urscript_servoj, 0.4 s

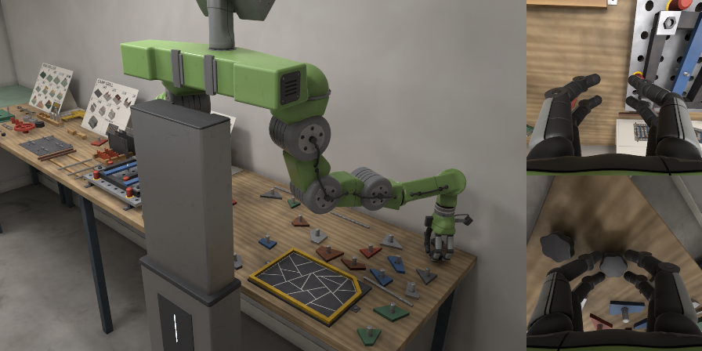R joints 24 18 48 22 146 108 -100, 561 -408 29, -1 1 -100, -75 -66 0, 30, tips 19 -24 146, 18 22 146, -18 23 146, -18 -23 146. L joints 61 -22 89 44 58 -145 -95, 276 551 155, 0 0 -100, 2 100 0, 39, tips 18 27 146, 18 -28 146, -18 -27 146, -18 27 146. Torso joints 792. Base. Camera -758 -808 873, 69 59 -41, 65 -76 0
servoj([0.4156, 0.3197, 0.8422, 0.3853, 2.5419, 1.8856, -1.7391]) # right
rq_move(193) # right
set_thumb([0.019, -0.024, 0.146]) # right
set_index([0.018, 0.022, 0.146]) # right
set_middle([-0.018, 0.023, 0.146]) # right
set_ring([-0.018, -0.023, 0.146]) # right
servoj([1.0672, -0.3810, 1.5545, 0.7688, 1.0081, -2.5334, -1.6510]) # left
rq_move(177) # left
set_thumb([0.018, 0.027, 0.146]) # left
set_index([0.018, -0.028, 0.146]) # left
set_middle([-0.018, -0.027, 0.146]) # left
set_ring([-0.018, 0.027, 0.146]) # left
set_torso([0.792])
set_base([0.000, 0.000, 0.0000])

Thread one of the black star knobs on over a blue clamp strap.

servoj([0.4180, 0.3237, 0.8340, 0.3864, 2.5463, 1.8777, -1.7350]) # right
rq_move(177) # right
set_thumb([0.019, -0.027, 0.147]) # right
set_index([0.018, 0.027, 0.147]) # right
set_middle([-0.018, 0.027, 0.147]) # right
set_ring([-0.018, -0.026, 0.147]) # right
rq_move(178) # left
set_ring([-0.018, 0.026, 0.146]) # left
set_base([0.000, 0.000, 0.0001])
